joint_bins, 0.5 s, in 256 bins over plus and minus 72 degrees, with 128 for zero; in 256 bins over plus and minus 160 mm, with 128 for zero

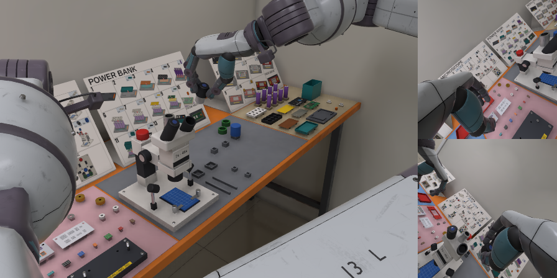R joints 122 32 -87 128 36 -86 73, 675 55 318, 39 -4 -92, 87 34 35, 18, tips 22 38 153, 30 76 154, 6 77 154. L joints 97 75 -64 107 79 -60 12, 726 419 225, 0 0 -100, -94 33 0, 42, tips 21 -27 153, 30 -89 155, 6 -89 154. Torso joints 408. Base. Camera 129 645 608, 59 -66 -47, -75 -66 -2

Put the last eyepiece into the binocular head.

125 121 120 133 107 128 128 8 128 128 128 128 128 128 128 128 128 128 128 128 128 128 128 128 90 128 128 128 128 128 128 128 128 128 128 128 128 128
